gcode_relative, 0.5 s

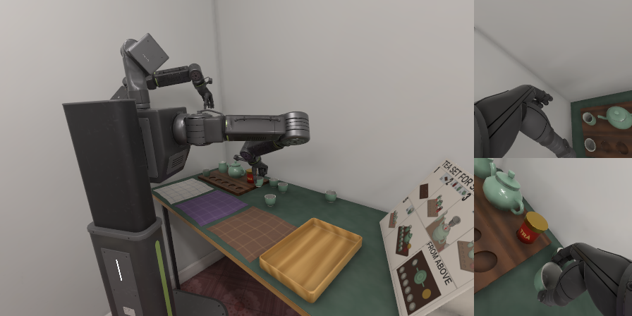R 426 -319 79, 0 0 -100, 96 -28 0, 41, tips 12 11 104, 20 64 105, 5 64 105, -8 34 48, -18 34 43. L 567 -18 440, 0 0 -100, -100 0 0, 81, tips 13 10 103, 18 -89 104, 3 -90 105, -11 -90 102, -24 -88 86. Base. Camera -581 -550 483, 91 31 -27, 30 -95 -6

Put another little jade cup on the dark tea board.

T1 G91 G1 X16.8 Y95.8 Z-1.2 A-0.1 B-0.1 C3.0 S26.0
T1 M100 (ring) 0.5 1.7 -1.6
T1 M100 (little) -0.3 1.0 -0.9
T2 G91 G1 X0.3 Y0.2 Z-0.2
